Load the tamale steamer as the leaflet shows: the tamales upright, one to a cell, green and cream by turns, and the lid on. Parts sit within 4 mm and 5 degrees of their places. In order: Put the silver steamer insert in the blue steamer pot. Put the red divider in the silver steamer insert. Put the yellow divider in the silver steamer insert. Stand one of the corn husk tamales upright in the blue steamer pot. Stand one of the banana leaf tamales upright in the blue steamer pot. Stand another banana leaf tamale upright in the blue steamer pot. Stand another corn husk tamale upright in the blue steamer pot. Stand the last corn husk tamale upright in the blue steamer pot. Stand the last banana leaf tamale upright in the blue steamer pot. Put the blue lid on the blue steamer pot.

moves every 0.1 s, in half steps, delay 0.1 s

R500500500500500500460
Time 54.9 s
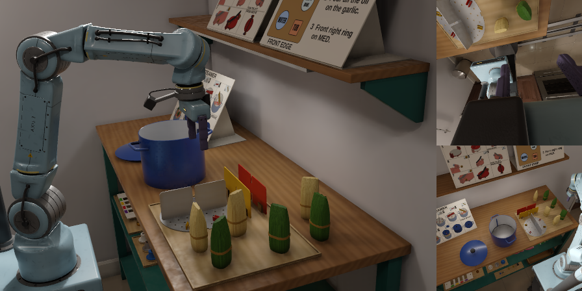C521 R475599520500600500535500406072e394549528

R500496513500500500460
R498490532500500500460
R498488564500500500465
R497490593
R496494618
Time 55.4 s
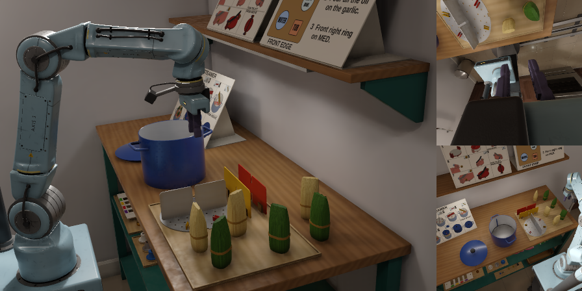C521 R475597531500600500535500406023e393548530

R496498627
R496508627
R496524623
R496554605
R497588584
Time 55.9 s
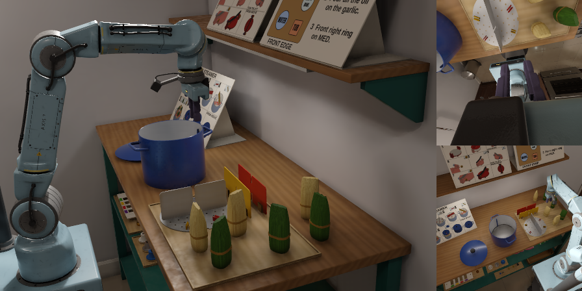C521 R474600564500600499535499406022e396549536

R497614562
R495624540
R496630524
R498626514
R499608507
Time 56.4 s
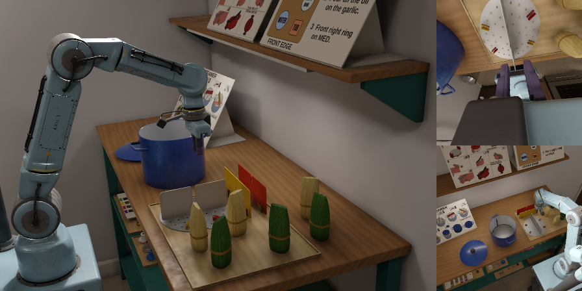C521 R473633577500600499535500406022e404552541

R498580501
R499554498
R500530500
R500512500
hold
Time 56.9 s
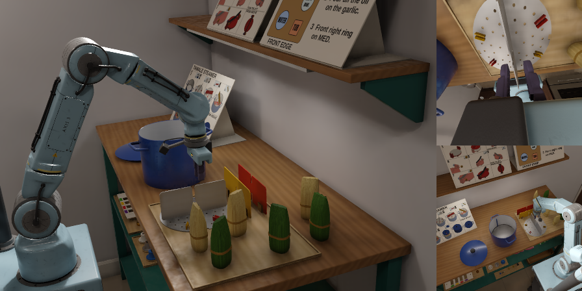C521 R473649578500600500535500406022e412556544

hold
R502504499
R501518502501500502500
R501536502
R501550502
R500552500
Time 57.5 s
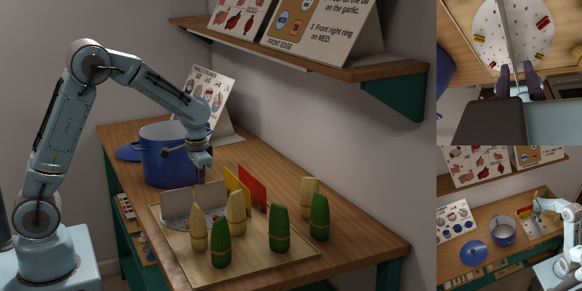C521 R473654578499600500535500406022e414557545

R501540497
R500526496
R500512496
hold
hold
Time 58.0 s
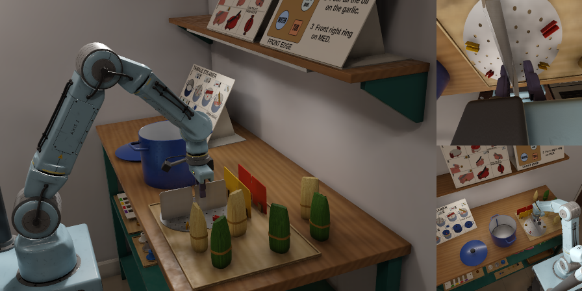C521 R473663578499600500535500406022e419560546

R500500500500500500478
hold
hold
hold
hold
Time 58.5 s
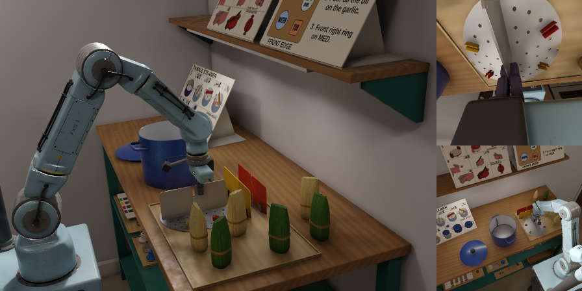C521 R473663578500600500535500406002e419560547

hold
R500496500
R500478500
R500456500
R500426504
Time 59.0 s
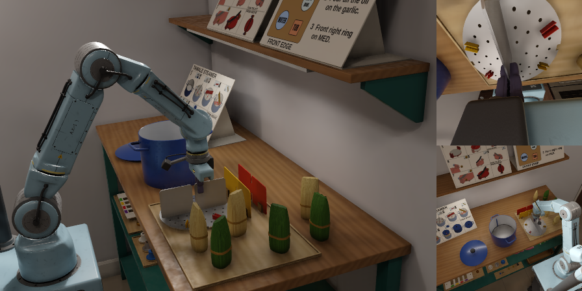C521 R473658578499600500535500406002e417558546

R498400510500498500500
R493384521502492499500
R487378533502482499500
R483386551500462500500
R479396566500444500500
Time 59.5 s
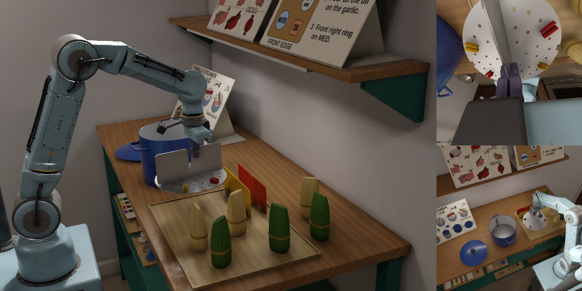C521 R471628585500600500549500413002e405553544

R472414579500432500500
R467432586500426500500
R466450593502422499500
R467466595502424499500
R465476596500426500500
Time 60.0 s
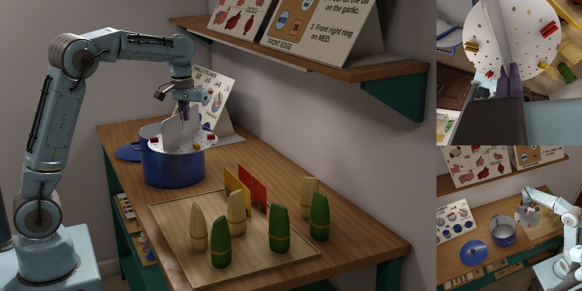C521 R462611608500600500594500465002e405554550

R462484599500424500500
R461492602502426499500
R459496610502426499500
R457502615500432500500
R459506610500442500500
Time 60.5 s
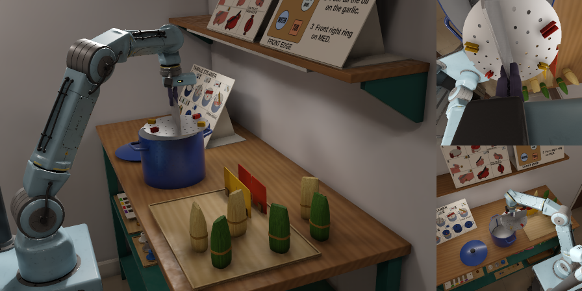C521 R451610637500600500594500533002e413561565

R463512597500460500500
R472516574500482500500
R486518543
R493516517500500500500
R499510503
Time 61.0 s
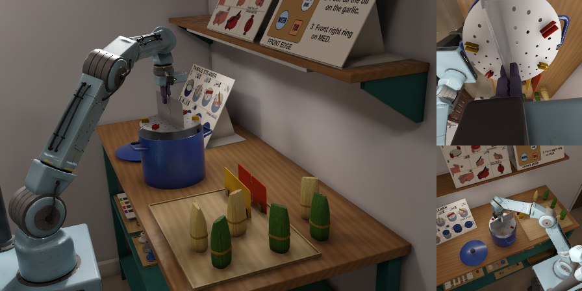C521 R445614654500600500586500551002e415569578

R500504500
hold
hold
R500516496
R500534496e512500487
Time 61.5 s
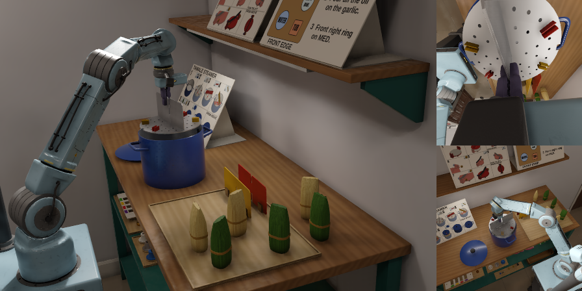C521 R444616654500600500586500550002e415569578

R500544496
R499546498
R499554498
R504568500
R506572499
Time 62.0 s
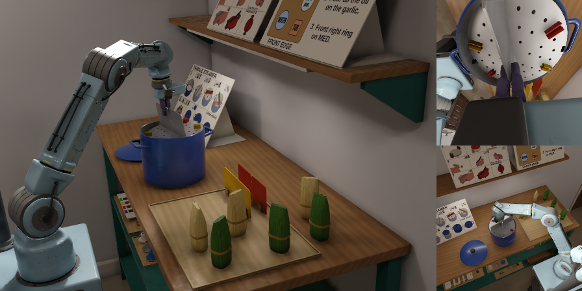C521 R444626654503600501586496551002e416568575

R499550498
R496542497
R500548500
R500548500
R499546498
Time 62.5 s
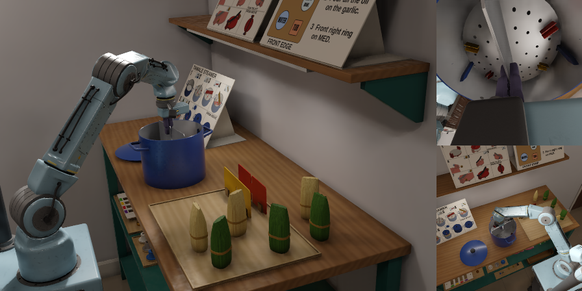C521 R444642654500600500586500551002e421572577

R499546498500502500500
R499544498
R500536500500500500500
R500526500
R499518498
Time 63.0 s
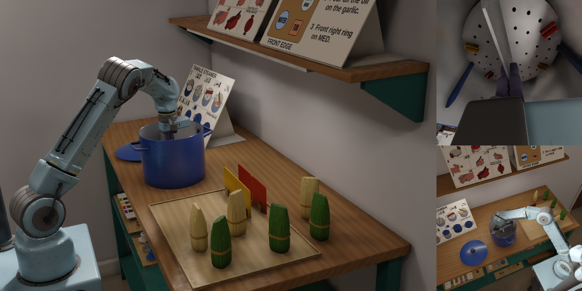C521 R445655654500600500587500550002e424576579

R499512498
R500506500
hold
R500504500
hold
R500498500
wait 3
R500500500500500500514
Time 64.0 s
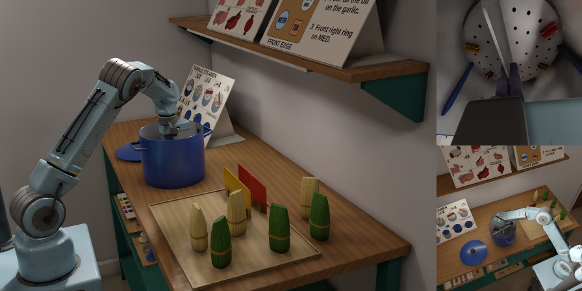C521 R444656654500600500586500550002e424576580

hold
hold
hold
hold
R499486498
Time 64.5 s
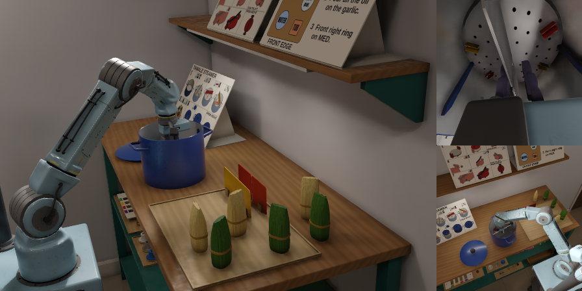C521 R444656654500600500586499550020e424576580

R496468497
R503444492
R515426486
R542424463500502500500
R567436442500504500500
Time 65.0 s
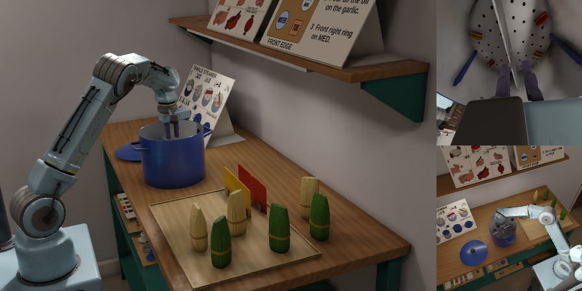C521 R447642651500600501587499550020e422572576

R586456426500506500500
R594472420500508500500
R597486416498510501500
R597494416498510501500
R597500416500510500500
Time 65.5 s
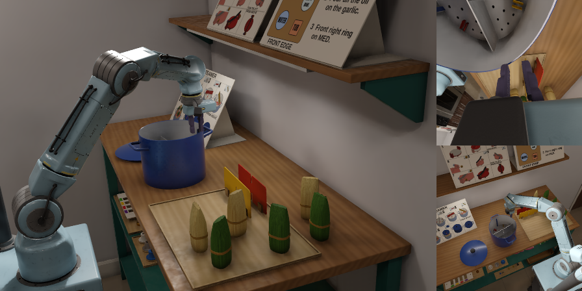C521 R473633628500600500590500543020e427569561

R597502416500510500500
R599508415500508500500
R597516416500508500500
R590530424500506500500
R578546432500504500500
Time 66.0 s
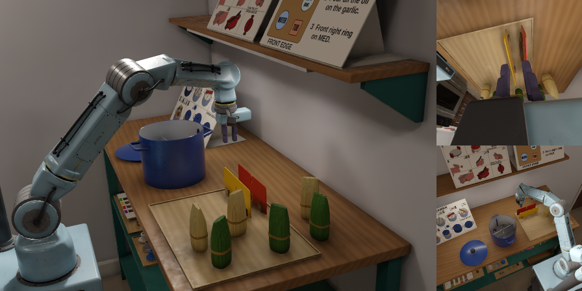C521 R497636607500600500593500536020e436573554

R556556450
R530554474
R512540492e517514489
R504522498e510508493
R499508498
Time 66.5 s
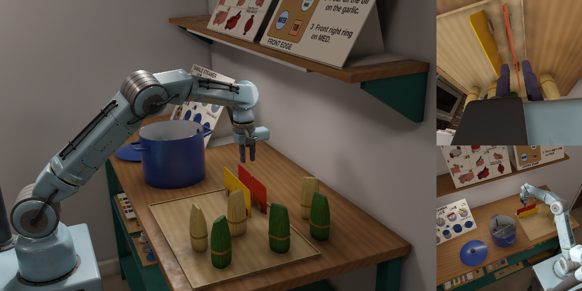C521 R508649598500600500594500535020e445580549

hold
hold
R502518504
R504540504
R504556503500502500500
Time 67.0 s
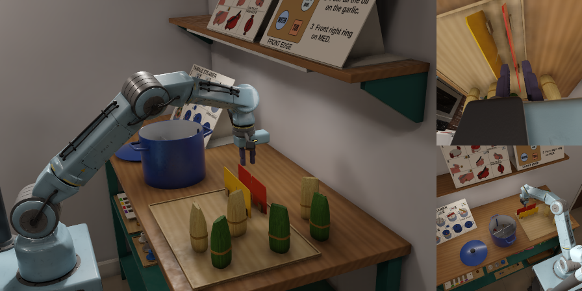C521 R508652599500600500594500535020e445581549

R503558501
R503546501
R505530502
R503514501
hold
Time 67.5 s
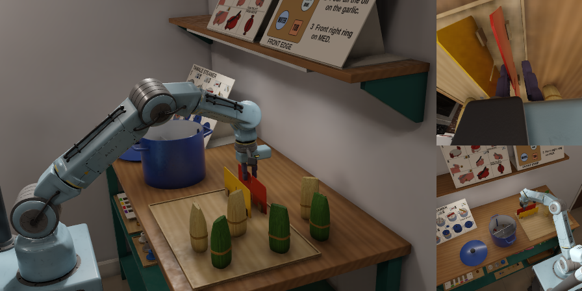C521 R509663599500600500594500534020e449585550

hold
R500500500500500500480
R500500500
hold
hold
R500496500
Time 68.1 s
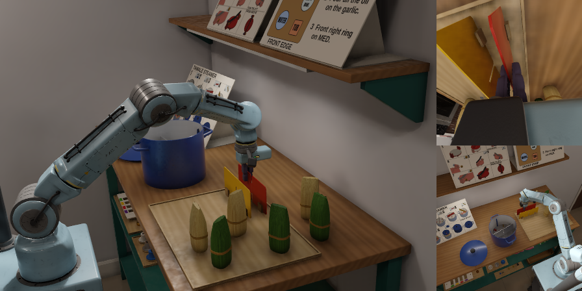C521 R509664599500600500594500534002e449586550

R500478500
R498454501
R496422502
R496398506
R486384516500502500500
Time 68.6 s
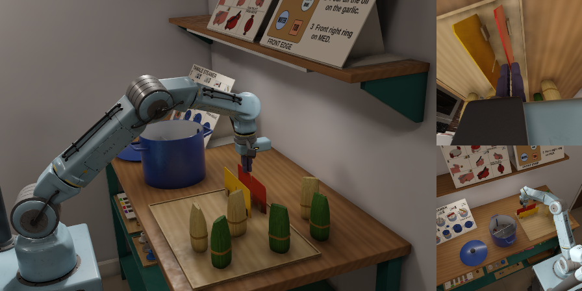C521 R509654599500600500594500534004e446582550

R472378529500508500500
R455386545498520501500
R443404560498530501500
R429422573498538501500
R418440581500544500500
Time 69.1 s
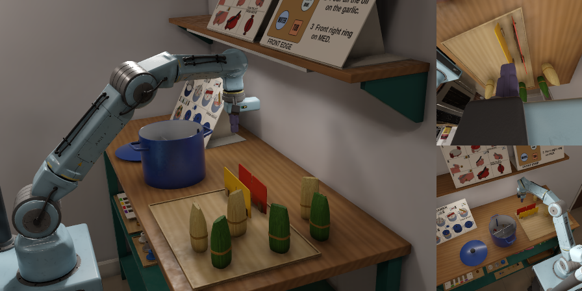C521 R499623609500600500598500520000e436574557

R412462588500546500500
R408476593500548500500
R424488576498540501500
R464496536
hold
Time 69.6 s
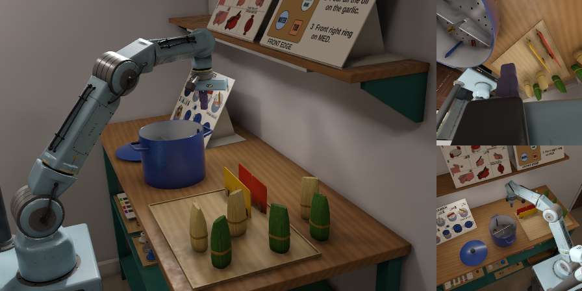C521 R476613631501600500598499479000e424569569

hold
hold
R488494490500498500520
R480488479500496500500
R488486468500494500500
